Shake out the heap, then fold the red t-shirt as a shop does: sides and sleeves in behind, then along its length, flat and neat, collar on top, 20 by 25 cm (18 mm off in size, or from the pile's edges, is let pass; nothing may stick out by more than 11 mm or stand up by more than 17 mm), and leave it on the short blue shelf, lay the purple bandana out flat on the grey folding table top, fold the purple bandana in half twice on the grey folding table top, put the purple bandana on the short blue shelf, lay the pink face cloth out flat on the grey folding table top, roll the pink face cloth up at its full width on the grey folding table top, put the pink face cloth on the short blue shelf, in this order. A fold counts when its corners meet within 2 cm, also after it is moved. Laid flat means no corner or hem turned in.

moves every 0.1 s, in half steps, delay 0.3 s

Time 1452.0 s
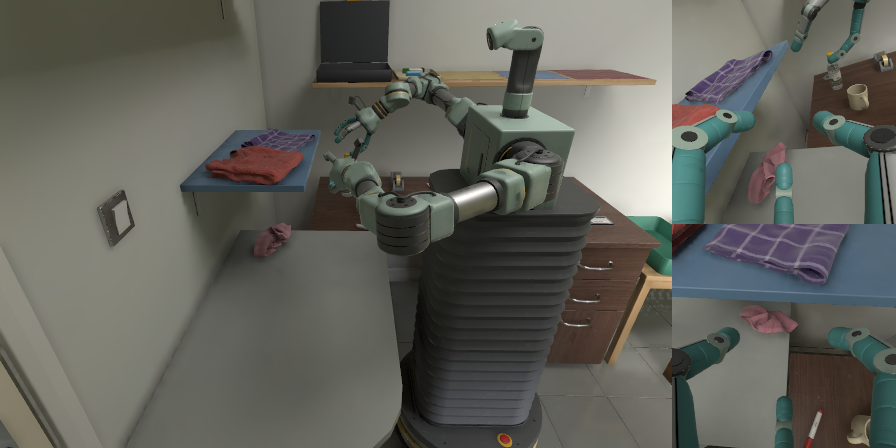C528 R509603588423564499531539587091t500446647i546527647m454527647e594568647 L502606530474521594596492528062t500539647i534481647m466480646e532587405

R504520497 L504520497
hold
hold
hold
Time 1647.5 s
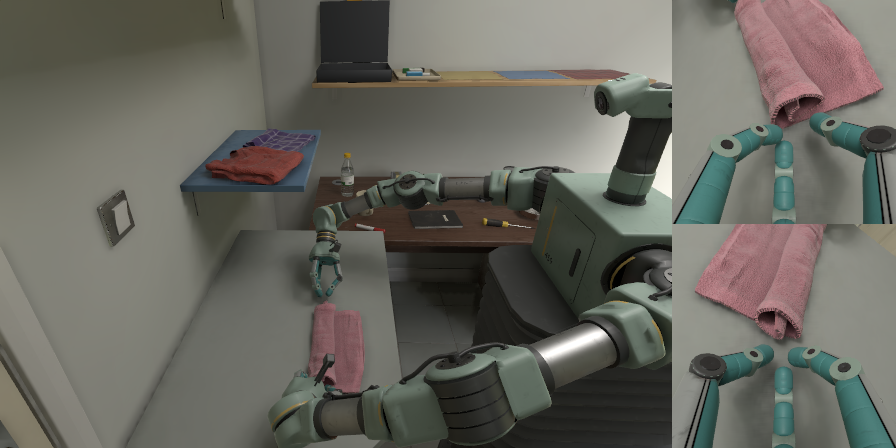C528 R489684483491564424401500511015t500480646i511507647m488506647e559618517 L485684398503565576600500495021t500536647i509495646m491495646e543611336

hold
hold
hold
R507500492500502500500 L506502501
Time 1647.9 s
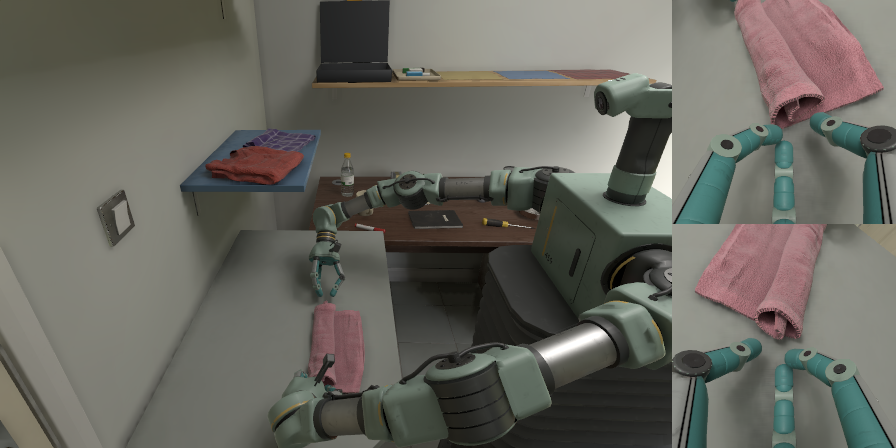C528 R489684483491564424401500511019t500467647i508505646m491505647e559618517 L485684398503565576600500495022t500536647i509495646m491495646e543611336

R509506484 L509506505503500499500
R509508480 L509510512
R506508476 L508510518
R504506475 L505506523
R504502472 L505502523
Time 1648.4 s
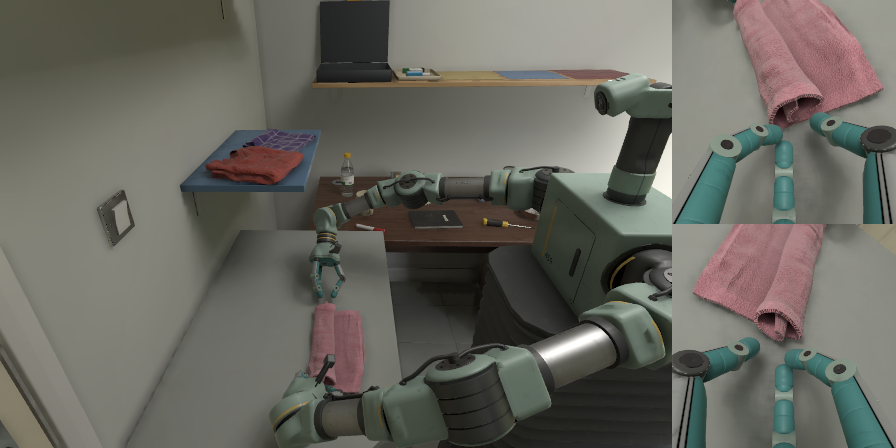C528 R490685482491564424401500512020t500466647i508505646m491505647e560618518 L486685398504564577600500495022t500536647i509495646m491495646e543611336

R504500475 L505500523
R504496477 L506498522
R504496480 L505496521
R503496481 L504496518
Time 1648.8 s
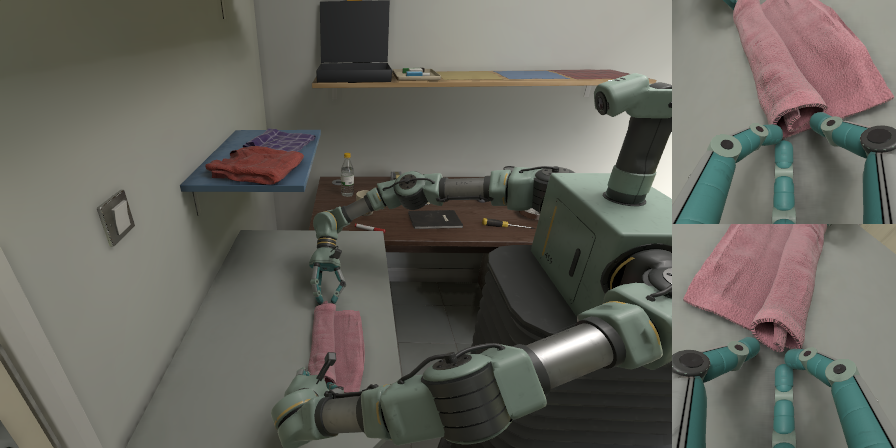C528 R490687478491564424401500512020t500466647i508505646m491505647e560618517 L486686402504564577600500495022t500536647i509495646m491495646e543613338

R505496482 L503496515
R503496486 L505496512
R503496490 L505496507
hold
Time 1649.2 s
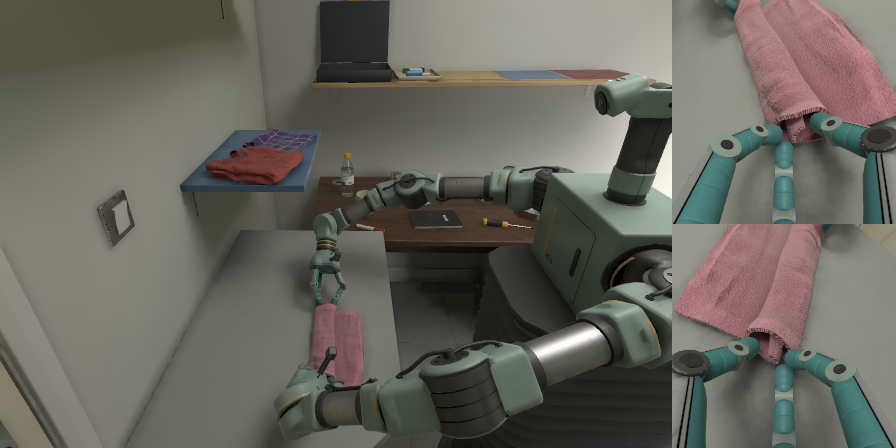C528 R489687475491564424401500512020t500466647i508505646m491505647e559618517 L486687405504564577600500495022t500536647i509495646m491495646e542613339

hold
hold
hold
R505496498
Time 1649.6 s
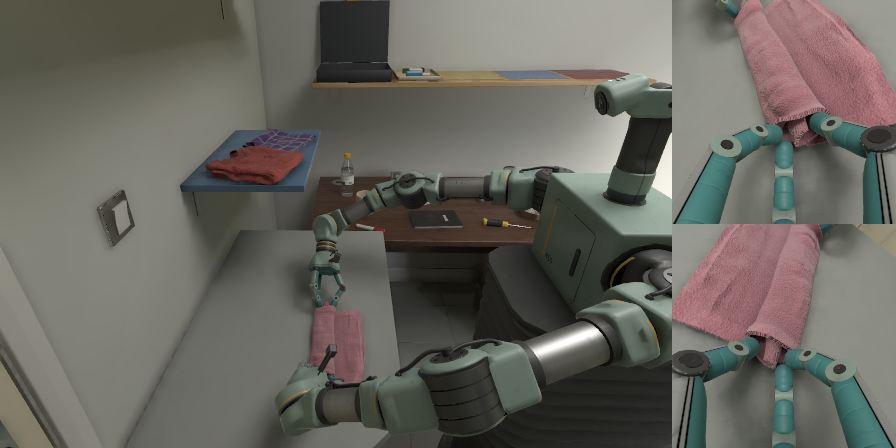C528 R489687473491564424401500512020t500466647i508505646m491505647e559618516 L487686407504564577600500495022t500536647i509495646m491495646e542612340

Rt500506500i496498500m504497500
R505496498502500501500
R505496498t500506500i496497500m505497500
R508496498t500506500i495497500m506497500
Rt500506500i494497499m507497499
R508496498t500506500
R506496497t500506500
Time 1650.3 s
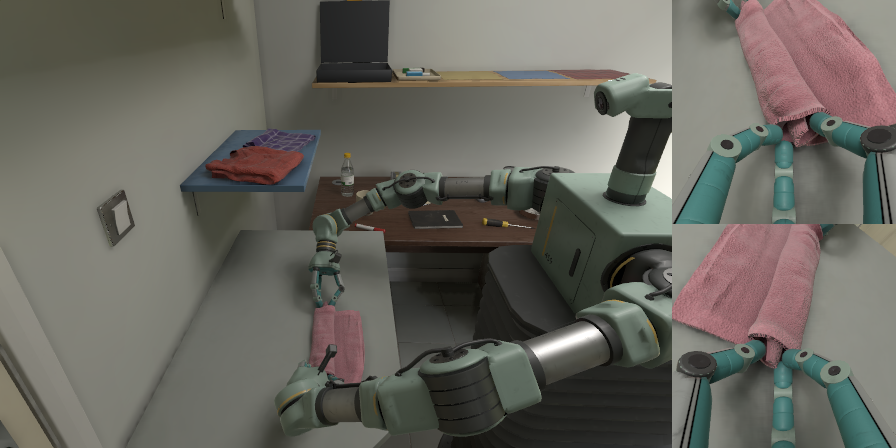C528 R489687473491564424401500512012t500472647i507503648m493503648e559617517 L487686407504564577600500495022t500536647i509495646m491495646e542612340

R506496497t500506500
R506496497t500506500
R508496498t500506500
Rt500506500
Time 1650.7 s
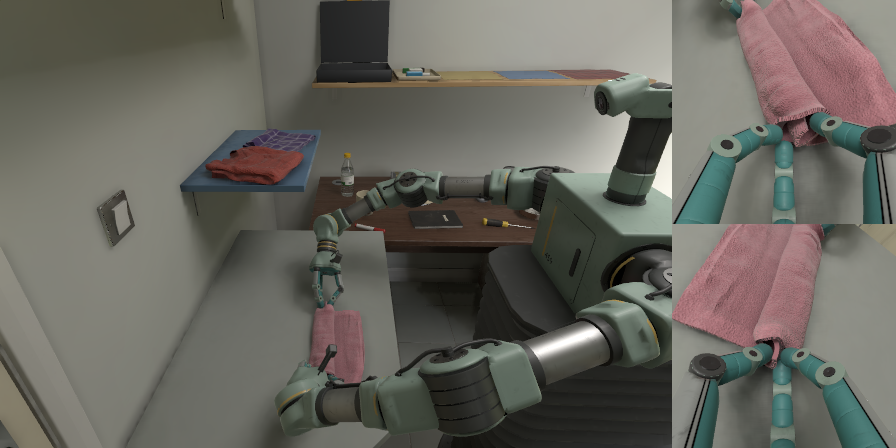C528 R490687473491565424401500512006t500480647i506501649m494501649e560617518 L487686407504564577600500495022t500536647i509495646m491495646e542612340

Rt500507499
Rt500508499
Rt500508496i487494493m513493493
Rt500513493i480489487m520489487
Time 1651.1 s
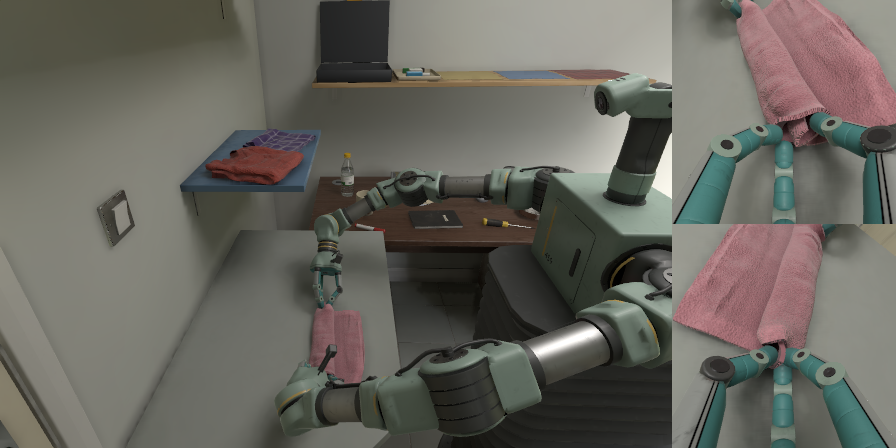C528 R490687473491565424401500512003t500485648i506502649m494502649e560616518 L487686407504564577600500495022t500536647i509495646m491495646e542612340

Rt500518490i475485482m525485481
Rt500518490
hold
Ri475487482
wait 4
R503498499
hold
hold
hold
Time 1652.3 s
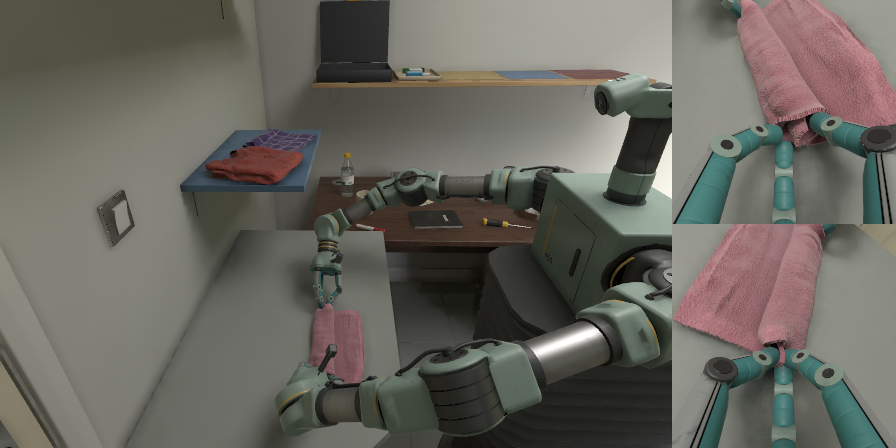C528 R490687473491565424401500512000t500487647i505502649m495502649e560616518 L487686407504564577600500495022t500536647i509495646m491495646e542612340

L505498503
L506498506497498501500
L507498508497496501500
L507496508
L506496506500496500500
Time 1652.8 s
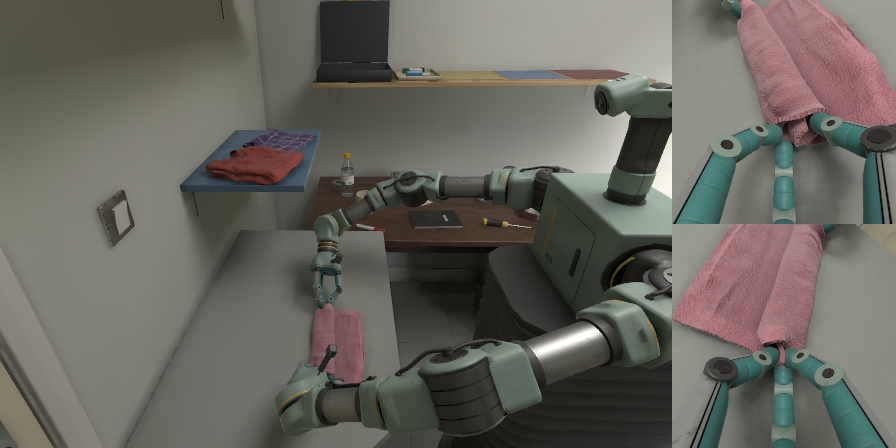C528 R490687473491564424401500512000t500487647i505502649m495502649e560617518 L487686407504564577600500495022t500536647i509495646m491495646e542612340

L507498504
hold
hold
hold
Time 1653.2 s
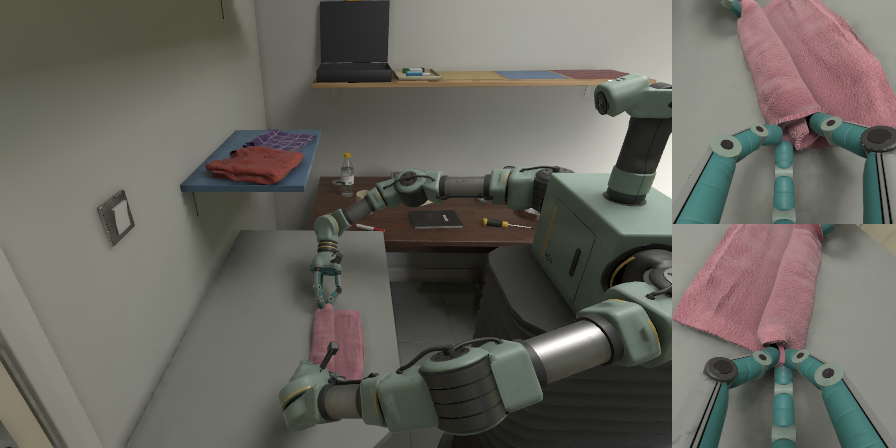C528 R490687473491564424401500512000t500487647i505502649m495502649e560617518 L487687408502565576600500497022t500536647i509495646m491495646e542611340

L506496501499498502500t500495500i496502500m504502500
hold
L506496501t500495500i496502500m504503500
L506496501t500495500i495503500m505503500
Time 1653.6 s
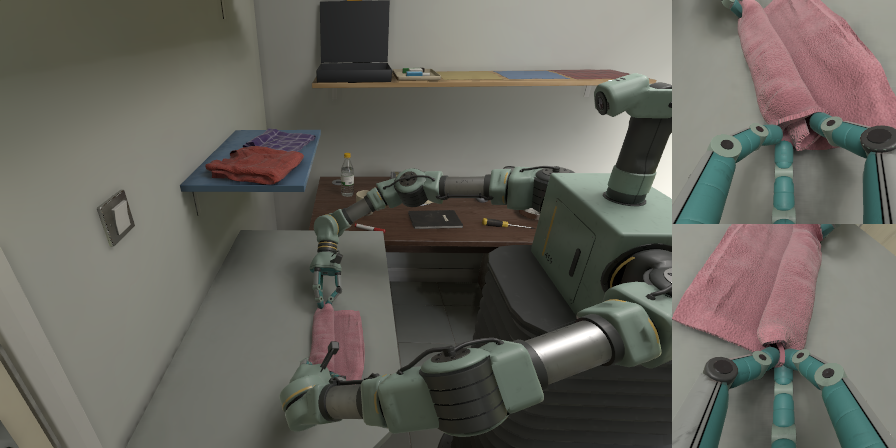C528 R490687473491565424401500512000t500487647i505502649m495502649e560617518 L487687408502564576600500498021t500536647i509495646m491495646e542611339

L506496501t500495500
L507496499t500495500i493503499m507503499
Lt500494500
Lt500494500i494502498
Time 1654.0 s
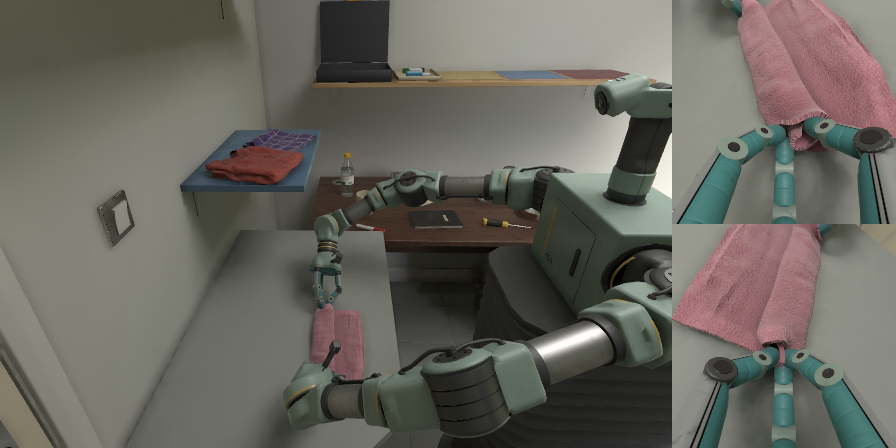C528 R490687473491565424401500512000t500487647i505502649m495502649e560617518 L488687409501565576600500499014t500530647i507497648m493497648e542610338

L506496501t500494499
Lt500493499
Lt500494500
Lt500495500
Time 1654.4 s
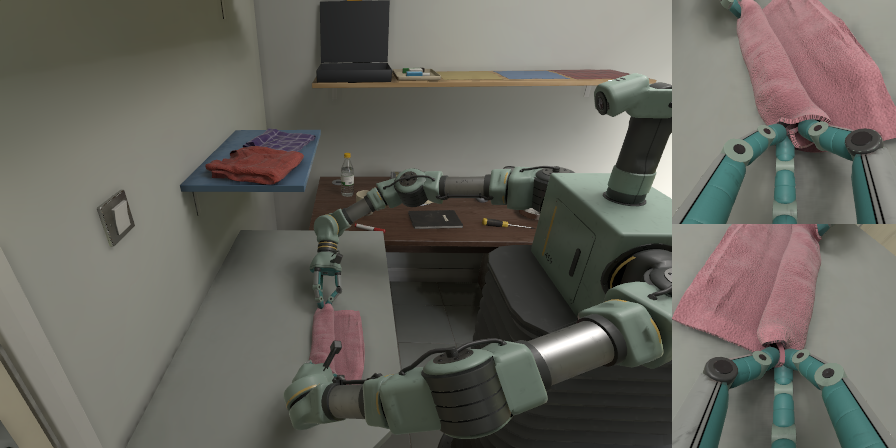C528 R490687473491565424401500512000t500487647i505502649m495502649e560617518 L488687409501565576600500499008t500523647i506498650m494498649e543610338

Lt500494500
Lt500494499
Lt500493499
Lt500495497i489506494m510505494
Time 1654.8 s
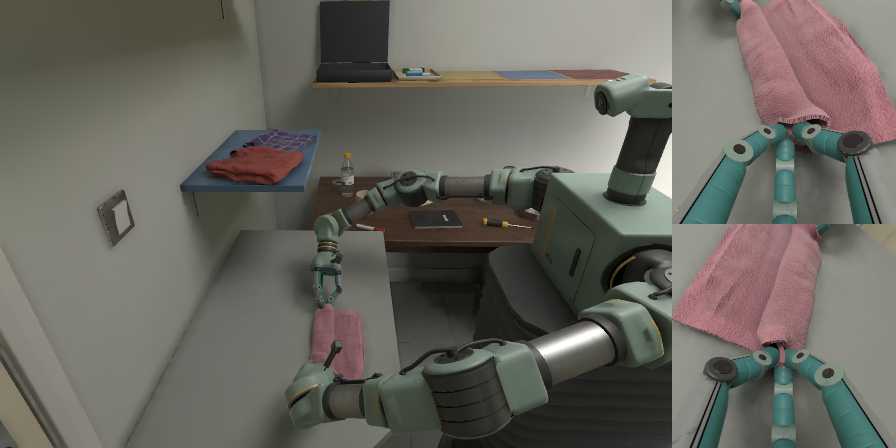C528 R490687473491565424401500512000t500487647i505502649m495502649e560617518 L489687409501565576600500499004t500518647i506498650m494498649e543610338

Lt500489495i482510489m518510489
Lt500484491i476514482m524514482
Lt500483491i475514481m525514481
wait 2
R505494498500498504500 L504496497504506505500
R506490497499494511500 L502494496506514510500
R506488497497486521500 L501492494507522520500
R507486499495478529500 L499488493507526529500
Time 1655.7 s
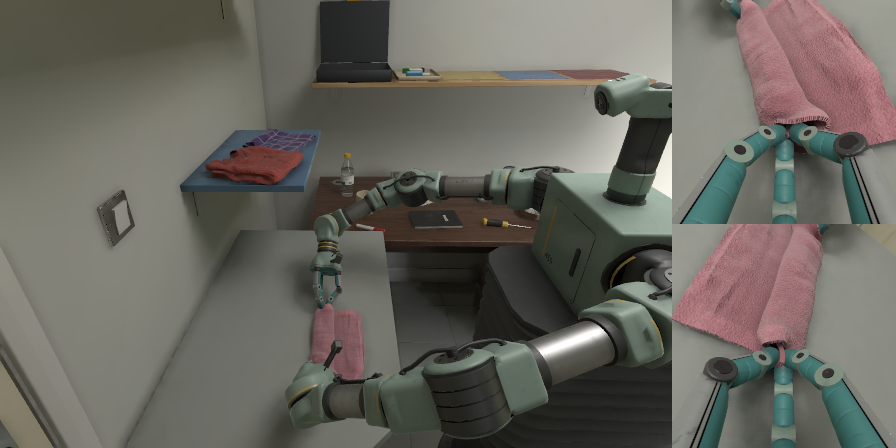C528 R490687473491565424401500512000t500487647i505502649m495502649e560617518 L489687409501565576600500499001t500514647i505498649m495498649e543610338

R506486501495474534500 L501486494509526534500
R506486501497472535500 L499486493508526536500
R508486498499474536500 L500488496509526534500
R508490498499474536500 L501490498508528536500
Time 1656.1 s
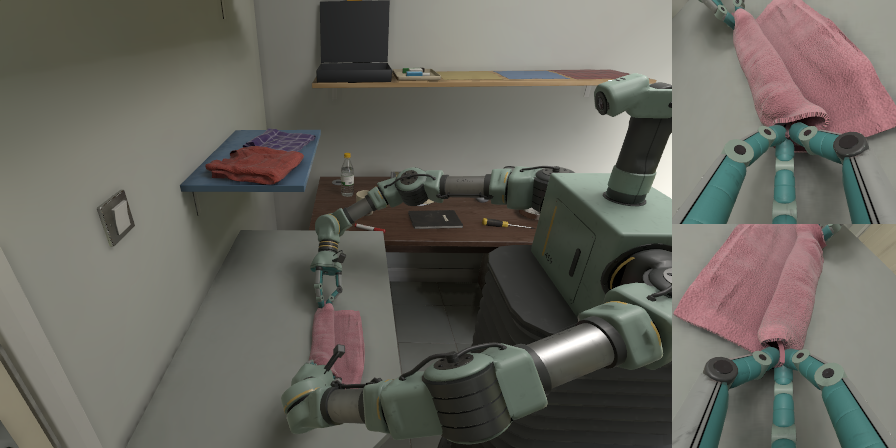C528 R490686472489563423401490506000t500487647i505502649m495502649e561617520 L489686408503562578599510489001t500514647i505497649m495498649e543612337

R508490498499474536500 L501490498508526536500
R506492501499474536500 L501490498507526538500
R507488499500474538500 L502490496505524537500
R507490499500474538500 L502492496505526537500
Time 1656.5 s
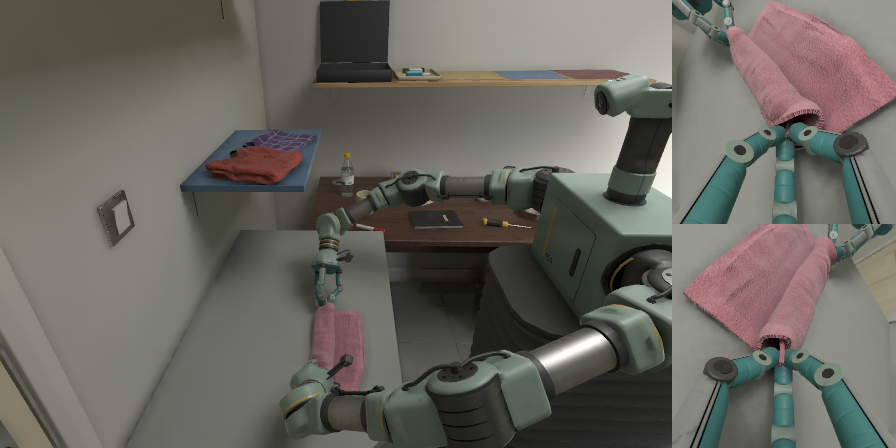C528 R491684472489559420405470490000t500487647i505502649m495502649e562618521 L488684407503559581592530475001t500514647i505497649m494498649e544615335

R507490499500474538500 L501490498505526537500
R505492498500476537500 L503492499505526537500
R505492498500476537500 L503492499505524537500
R505492498502476538500 L503492499505524537500
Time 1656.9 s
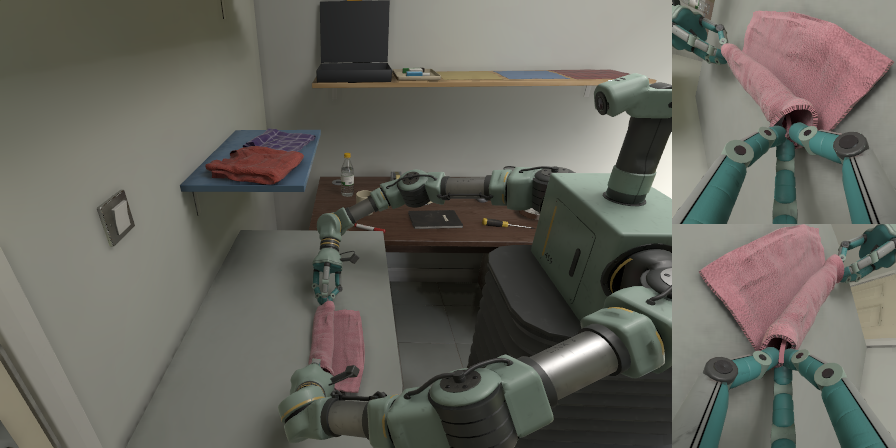C528 R491683473489557418417450477000t500487647i505501649m495502649e563619523 L488683407502556583578550464001t500514647i504497649m494498649e545616334

R505490498502476538500 L503490499505524537500
R507490499502476538500 L503492499505524537500
R507490499500476537500 L503492499505524537500
R507492499502476538500 L503494499504524539500
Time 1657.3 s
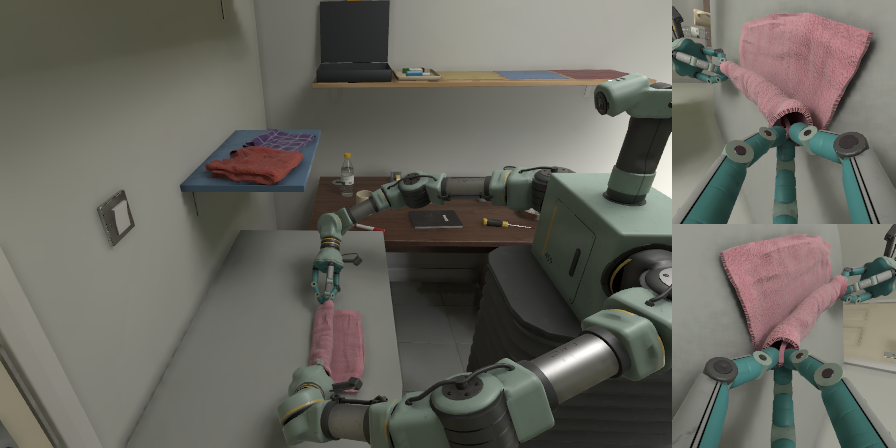C528 R492682473489555417431436467000t500487647i505501649m495502649e564621523 L487682407503555584562565456001t500514647i504497649m494499649e545618333

R505492498502476538500 L503492499504524539500
R505492498501478539500 L503492499504522539500
R505492498501478539500 L503490499504522539500
R505492498500478537500 L503492499505522537500
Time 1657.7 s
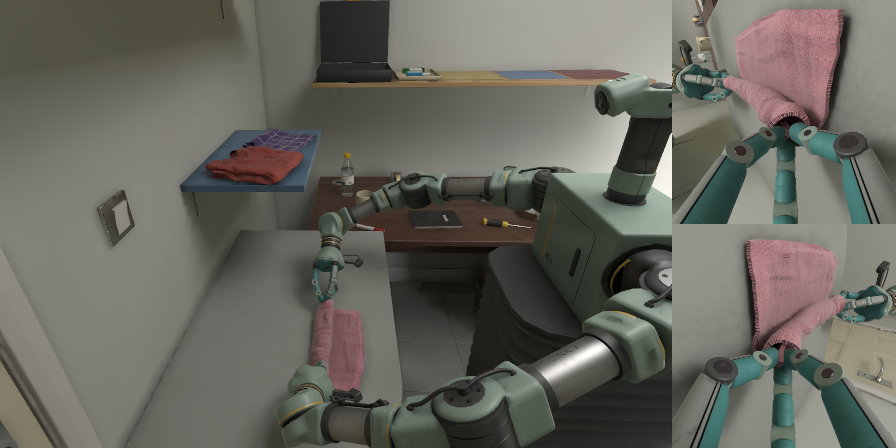C528 R492681473489553416455422457000t500487647i505501649m495502649e565621524 L487681407503553585537578450001t500514647i504497649m493499649e546620333

R504492500501480532500 L503492499505520532500
R504494500500486525500 L503494499503514524500
R505494498500492516500 L503494499501508514500
R505496498501496507500 L503494499501504507500
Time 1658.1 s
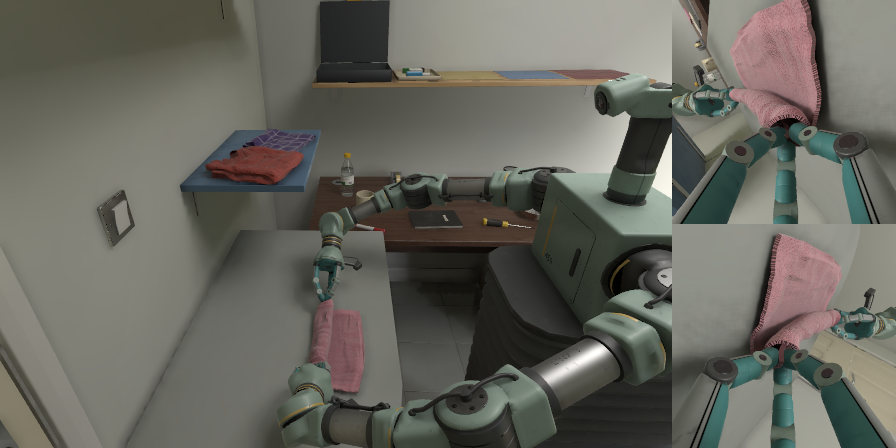C528 R492680472488551415477415452000t500487647i505501649m495502649e565623525 L487680407503551586515585449001t500514647i503497649m493499649e546621332

hold
L504496500
hold
hold
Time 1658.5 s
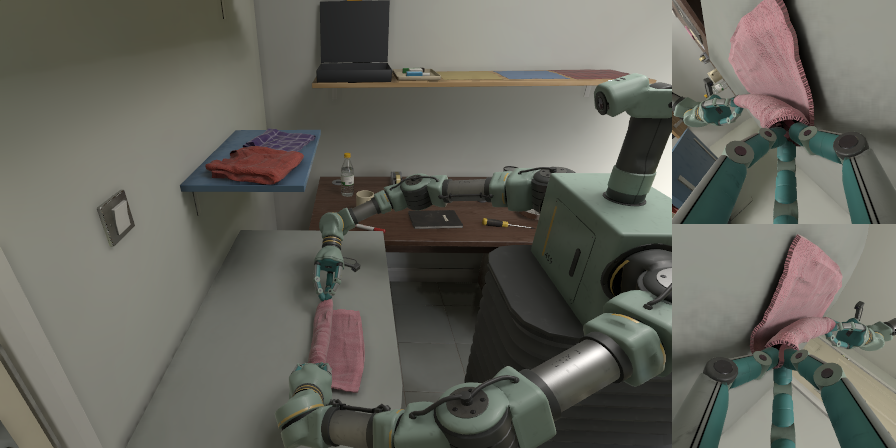C528 R493680472488550414493413451000t500488647i505501648m495502649e566623525 L487680407503550586499587450001t500514647i503497649m493499649e547622332

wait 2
R504494500501496507500 L503496499501502507500
R504492500501492514500 L503494499501506514500
R504492500500486525500 L505492498503512524500
R504492500501482532500 L505492498505518532500
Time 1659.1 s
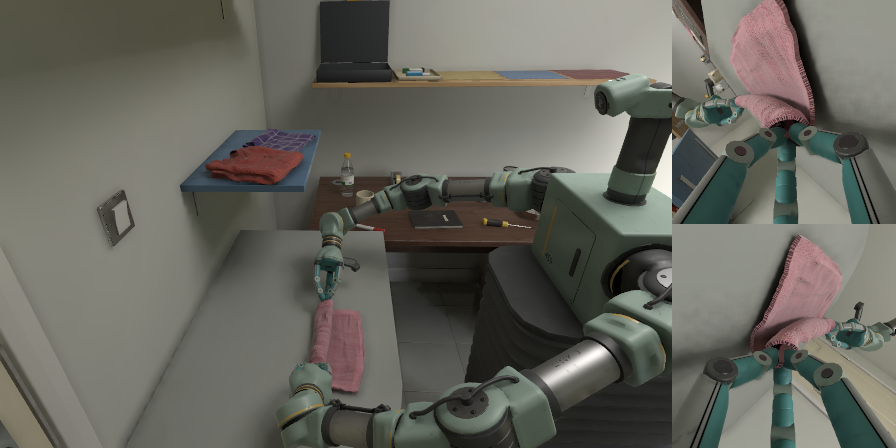C528 R493680472488550414493413450000t500488647i505501648m495502649e566623525 L487680407503550587499587450001t500514647i503497649m493499649e547622332

R504492500500480538500 L505492498507520538500
R505490498500478538500 L504492500506522540500
R507490499499478540500 L505490498506522540500
R507490499501478539500 L505488498506522540500
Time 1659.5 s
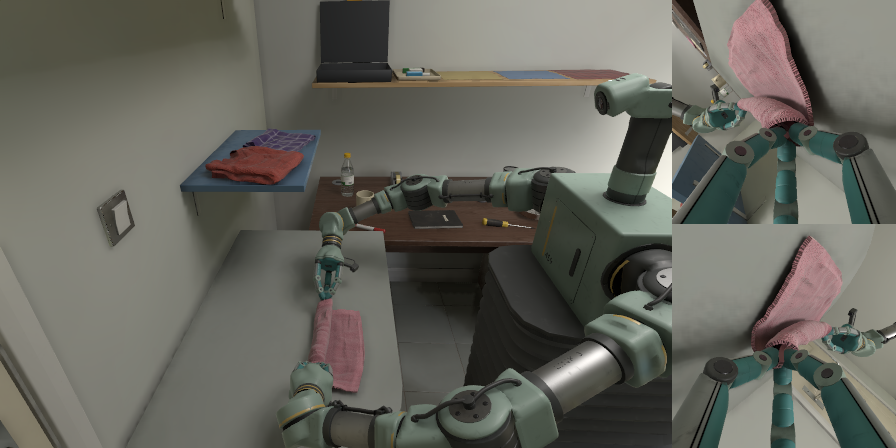C528 R493679473488549414506414450000t500488647i505501648m495502649e566624525 L487679407502549587486587452001t500514647i503497649m493499649e547623331

R507490499500480541500 L504490497506520540500
R505490498500480541500 L504490500506520540500
R505492498501480539500 L505492498506520540500
R505494498503480540500 L505494498503520540500
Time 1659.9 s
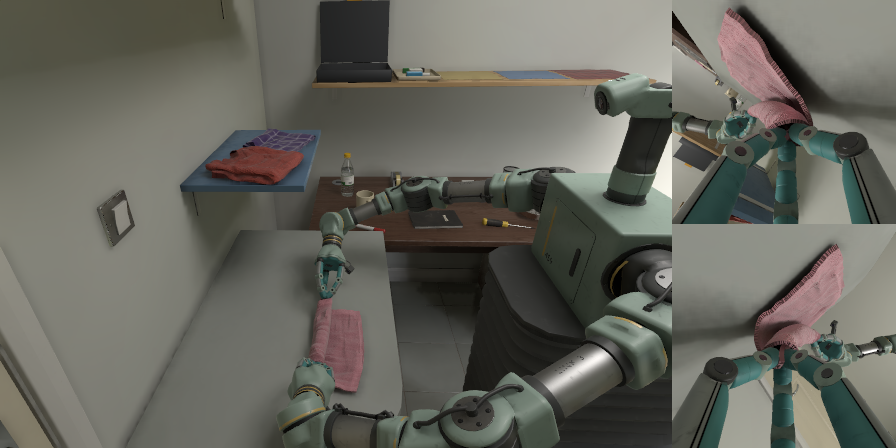C528 R493678472488546412529417452000t500488647i505501648m495501649e567625525 L488678407503547588464583457001t500514647i503497648m493499649e548625331

R507496499504480539500 L505496498503518540500
R507496499506480540500 L504496500501518539500
R507496499506480540500 L505496498501520539500
R505494498505482541500 L505496498501520539500
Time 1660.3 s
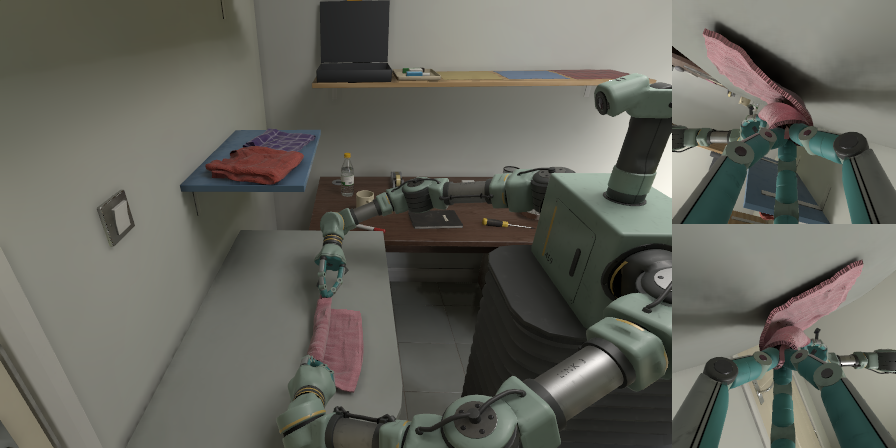C528 R493677473488544411555429457000t500488647i505501648m495501649e567626526 L488677407503544590438572467001t500514647i502497648m493500649e549626330

R505496498505482541500 L505496498500520541500
R507496499506482540500 L504498500500518541500
R507496499506480540500 L504496500500520541500
R507496499506480540500 L505496498501520539500
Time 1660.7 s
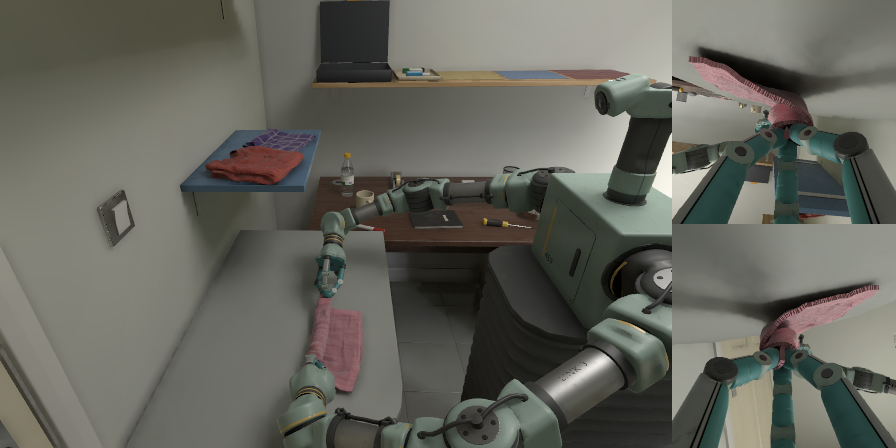C528 R494677473488544411575445463000t500488647i505501648m495501649e568627526 L488677407503544590420555476001t500514647i502497648m492500649e549627330

R505498498506480540500 L505496498501520539500
R505498498506480540500 L505498498501518539500
R505496498504480539500 L507498499501520539500
R507498499503480540500 L506498501503520540500
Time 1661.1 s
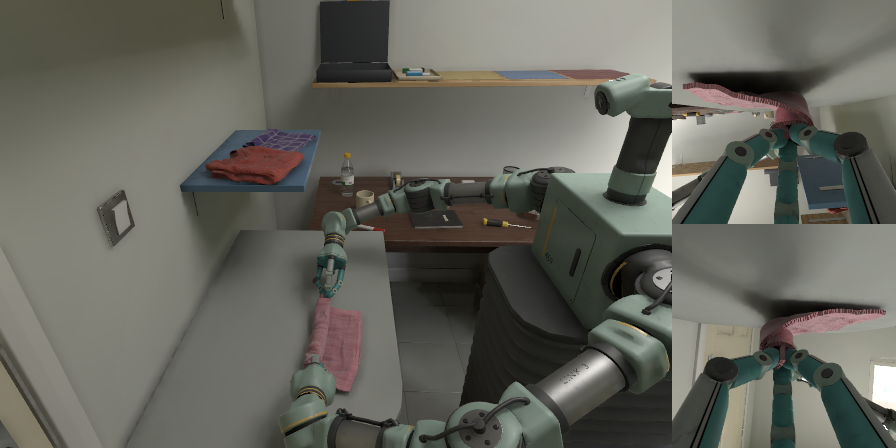C528 R494677473488544411589466471000t500488647i505501648m495501649e569628527 L488677407503544590407535486001t500514647i502497648m492500649e550628329

R507498499503482540500 L504498500503520540500i479514483
R507500499503482540500 L504500500503518540500
R507500499503482540500 L505500498503518540500
R505500498504482539500 L505500498501518539500
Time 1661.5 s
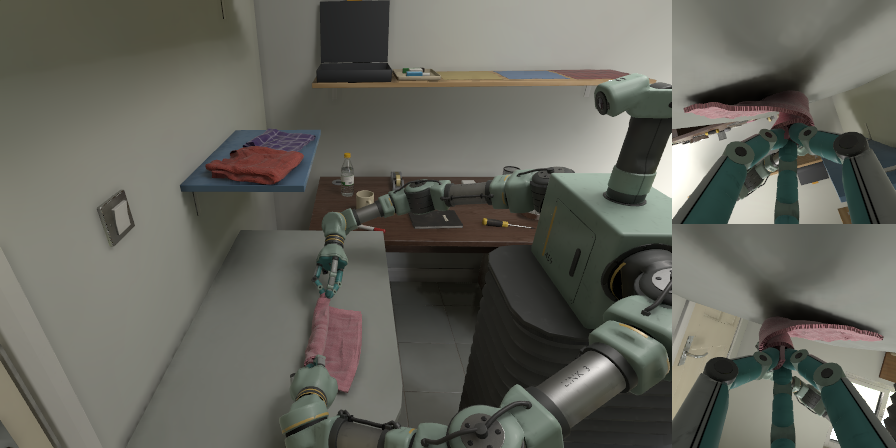C528 R495677472488544411597488481000t500488647i505500648m495501649e569629527 L489677407503544590401512497001t500514647i502497648m492500649e550629329

R505498498504484534500 L505498498501516535500
R505498498504488527500 L504498500502512526500
R505496498500492516500 L504498500502508517500
R503496499
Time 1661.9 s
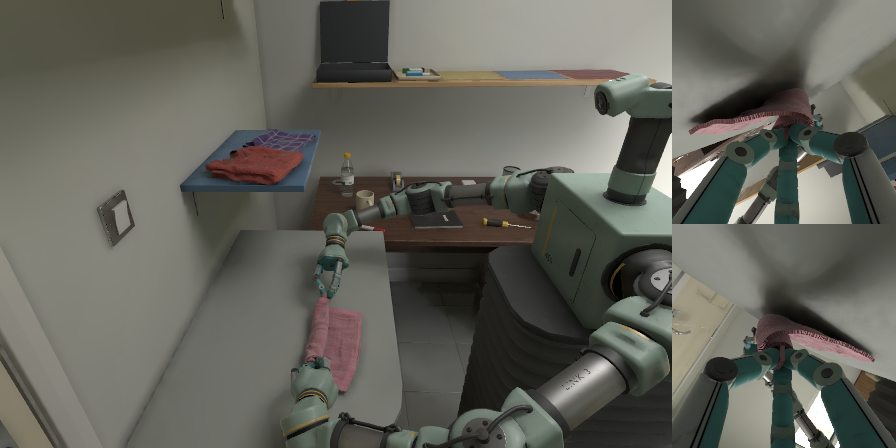C528 R495677472487542410599511491000t500488647i505500648m495501649e570630528 L489678407503542591401489508001t500514647i502497648m492501649e551631329

R503496499
hold
hold
R504498500502496508500e492494493 L503496499499500502500
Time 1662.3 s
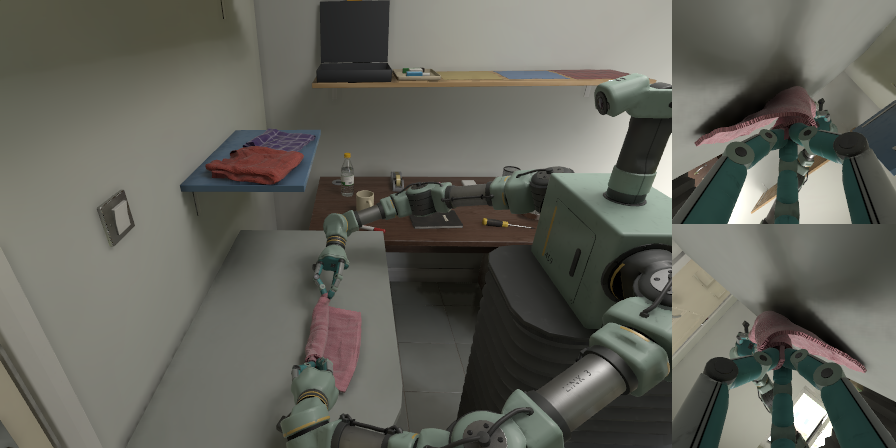C528 R495677472487542410597523497000t500488647i505500648m495501649e571631528 L489678407503542591404476514001t500514647i501497648m492501649e551632329

R505498498503492515500 L503496499500502504500
R504498497504488527500 L504496497502504508500
R504498497501484535500 L504496497503506511500
R504498497500482541500 L504498497504506514500
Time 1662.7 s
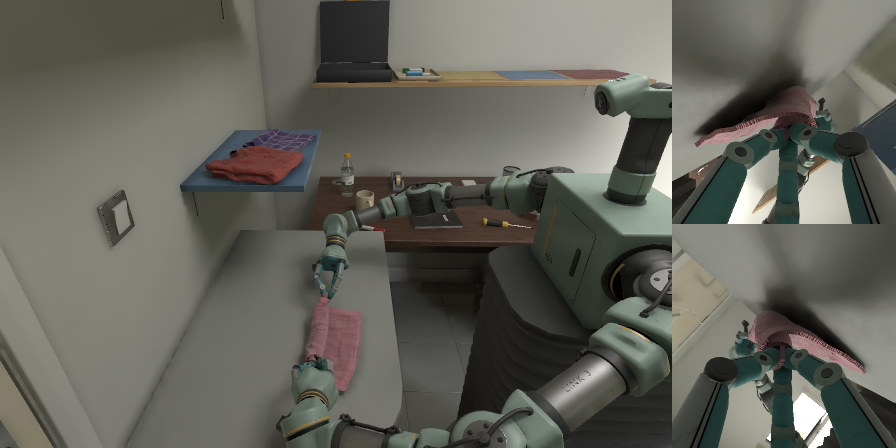C528 R495678472488542410597525499000t500488647i505500648m495501649e570631528 L489678407503542591404476514001t500514647i501497648m492501649e551632329

R504498497502482542500 L505498498505506516500
R504498497502482542500 L506500497505506516500
R504498497502482542500 L505498496505506516500
R504498497501482544500 L504498497505508516500
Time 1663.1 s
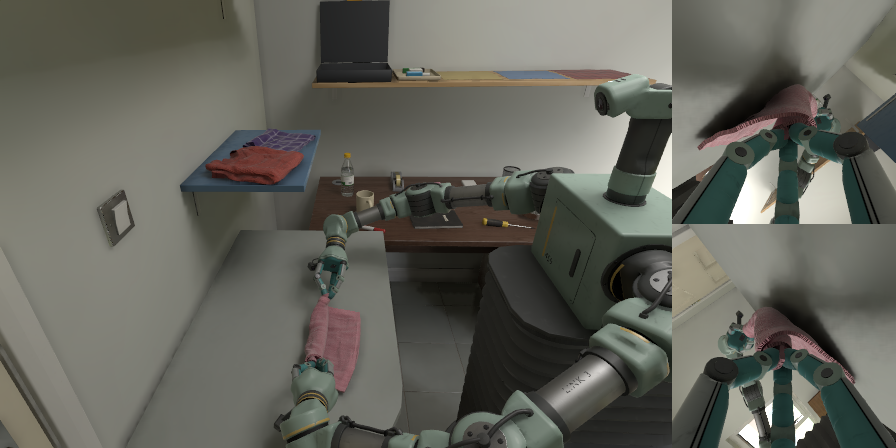C528 R495678472488541409590544507000t500488647i505500648m495501649e570631527 L489678407503541591406470516001t500514647i501497648m492501649e551633329

R505498496501482544500 L504498497503508515500
R505498496501482544500 L504500497503506515500
R504500497501482544500 L504498497503506515500
R504500497503482545500 L505498496505506516500
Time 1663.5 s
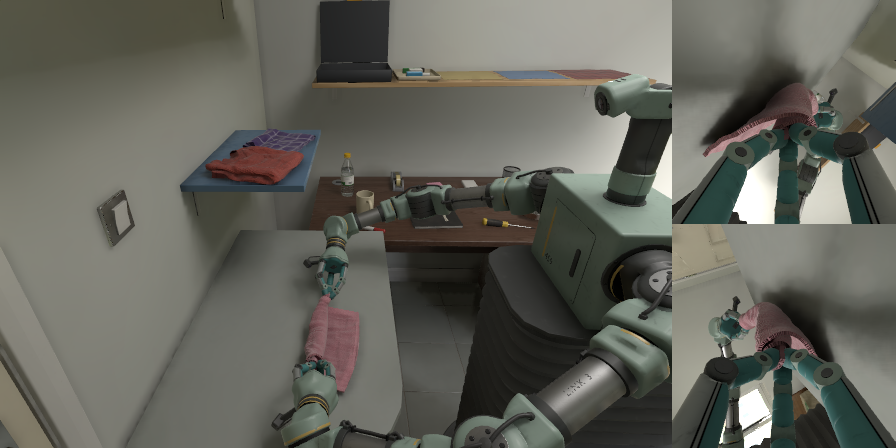C528 R495678472487539409577562516000t500489647i505500648m495501649e571633527 L489678406503539592410461519001t500514647i501497648m492501649e552634329

R504498497503484545500 L504498497504506518500
R505498498505484546500 L505500498503508520500
R505498498505484546500 L503498499501508519500
R505498498506482544500 L504498500500508521500
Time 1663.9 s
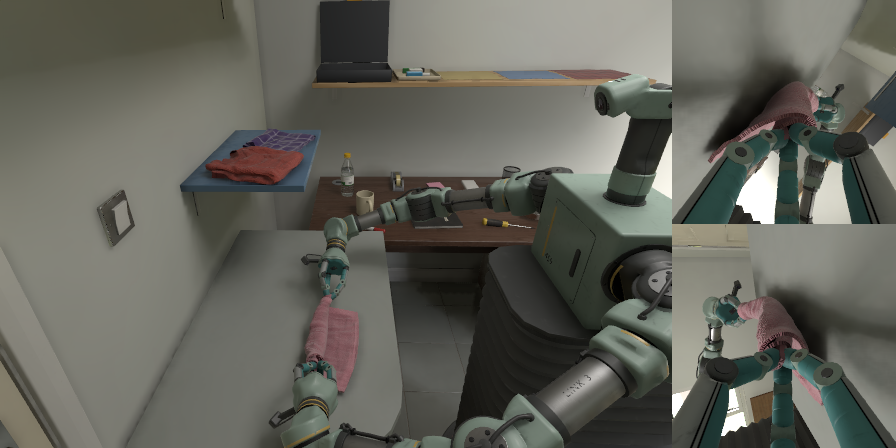C528 R495679472487536408554581524000t500489647i505500649m495501649e571635526 L489678406503537593415452522001t500514647i501497648m492501649e552635329

R504498497506482544500 L503498499500508521500
R504498497507482545500 L505498498500508521500
R504498497506482547500 L504498497500508521500
R505498498506482547500 L505498498500508521500
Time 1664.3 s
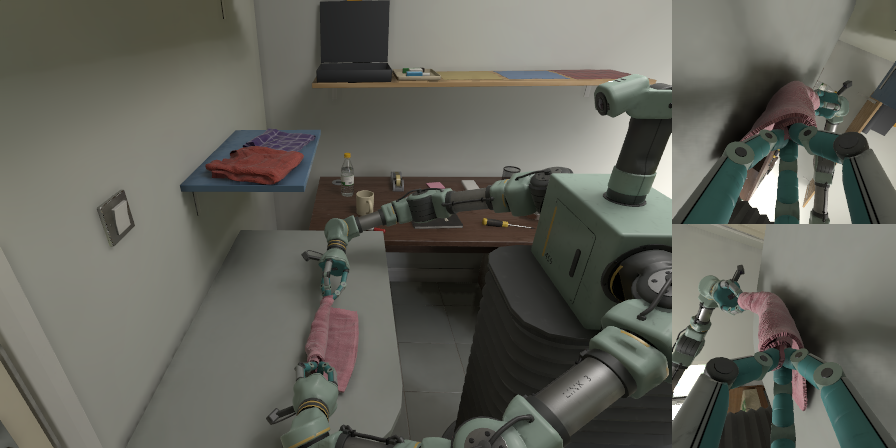C528 R496679472487536408528591531000t500489647i505500649m495501649e571636526 L490679406503536593422442525001t500514647i501497648m492501649e552636330

R505498498505482546500 L504498497500506521500
R504498497505482546500 L505498498501506519500
R504498497506482544500 L503498499501508519500
R504498497507484545500 L504498500500508521500
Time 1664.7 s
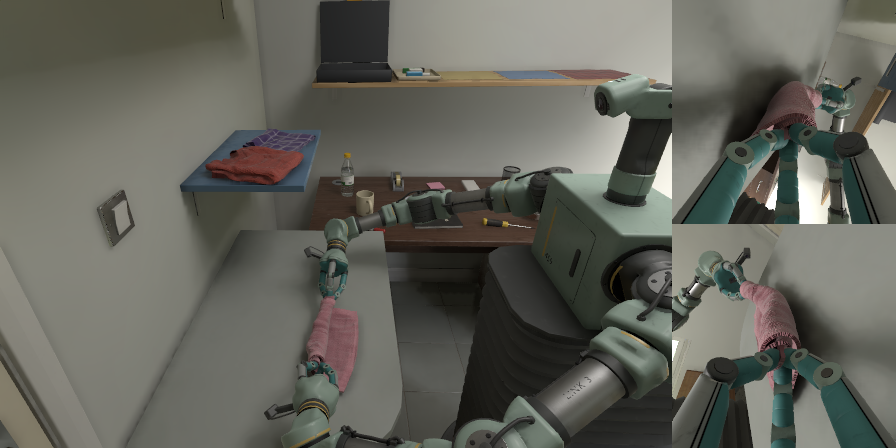C528 R496679471487536408500593536000t500489646i505500649m495501649e571637525 L490679406503536593431433528001t500514647i501497648m492501649e553637329

R505498498507484545500 L503498499502508522500
R505498498506484547500 L505498498502508522500
R505498498505482546500 L505498498500508521500
R504498497505482546500 L504498500500508521500
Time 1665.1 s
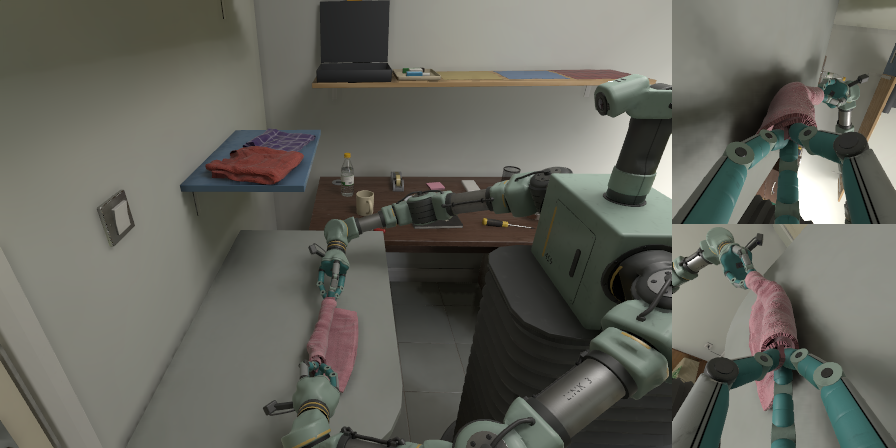C528 R496679471487536408472588538000t500489646i505500649m495502649e571637525 L490679405503536593440426531001t500514647i501497648m492501649e553637330

R504498497506482544500 L503498499500508521500
R504496497505486537500 L503498499500506516500
R503496499504488530500 L503498499500504513500
hold
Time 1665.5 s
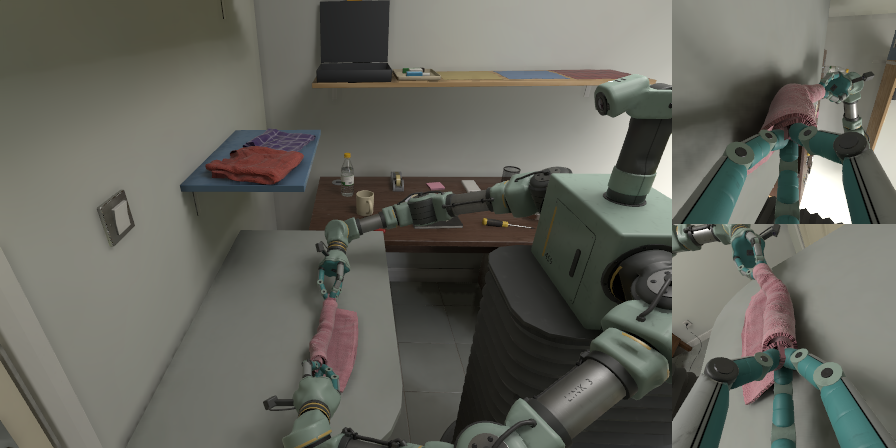C528 R496680471487535407449578537000t500489646i505500649m495502649e572638525 L490679405503536593450420532001t500514647i501497648m492501649e553638329

R504496500501496510500 L504496497500502504500
L504496500
L504496500
hold
